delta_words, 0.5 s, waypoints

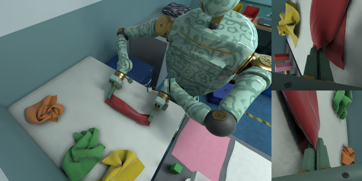R -132 598 406, -41 48 -78, -24 -88 -42, 3. L 98 598 269, -51 47 -72, 24 88 40, 3. Base. Camera 1405, 3 79 61, 100 -4 0

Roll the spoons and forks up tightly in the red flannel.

R right 0 open 1 L left 1 up 2 near 2 open 15 B500500500
